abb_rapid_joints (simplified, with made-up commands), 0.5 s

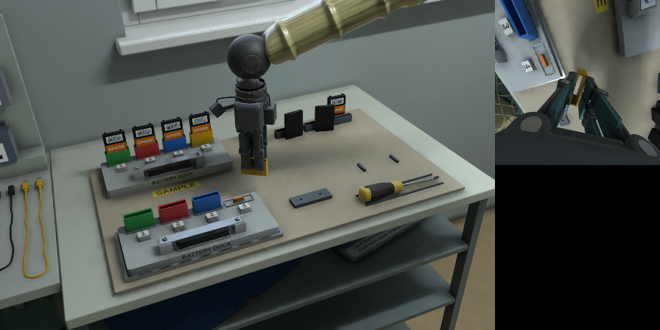R joints 118 27 55 95 114 68 19, 785 -80 96, 0 0 -100, 60 -80 0, 15. Torso joints 500. Base. Camera 71 503 667, 66 -52 -54, -64 -76 -5
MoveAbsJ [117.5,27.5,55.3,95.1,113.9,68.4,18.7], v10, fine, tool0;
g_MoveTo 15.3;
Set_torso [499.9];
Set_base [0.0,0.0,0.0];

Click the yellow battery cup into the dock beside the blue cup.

MoveAbsJ [115.6,23.7,60.6,96.8,112.2,70.2,-4.5], v200, fine, tool0;
g_MoveTo 0.5;
